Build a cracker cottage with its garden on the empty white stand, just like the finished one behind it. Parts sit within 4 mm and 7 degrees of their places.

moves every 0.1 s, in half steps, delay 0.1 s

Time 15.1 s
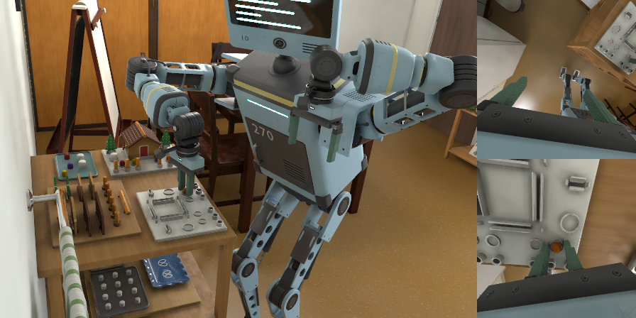C526 R477686555500600500432500573029e431615616 L556621503500600500432500573110e632570501

R496476501
R485460506e495472521
R468452514500500500506e492470533
R438456522e485476556
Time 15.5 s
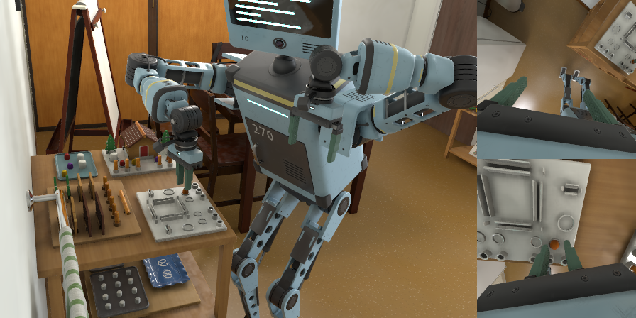C526 R474680556500600500432500573029e431612618 L556621503500600500432500573110e632570501

R413468532
R394482538
R383494542
R377500547e490510578
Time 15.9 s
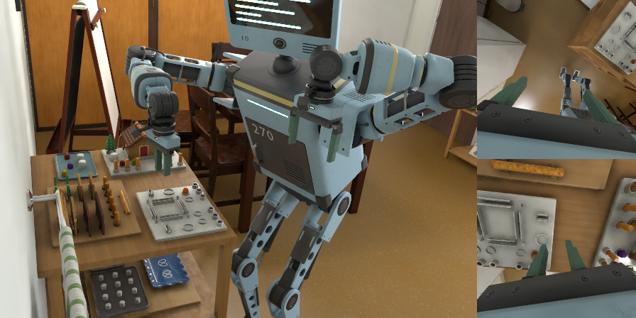C526 R455674563500600500432501573035e427609632 L556621503500600500432500573110e632570501

R375500547e495504571
R375498545
R373500545
R375502547
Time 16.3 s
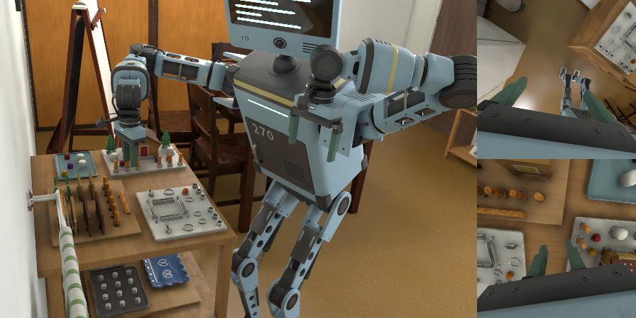C526 R428674572500600500432500573035e426611648 L556621503500600500432500573110e632570501

R377502545
R381508542e500508514
R389514541e498506502
R408522533e500506500
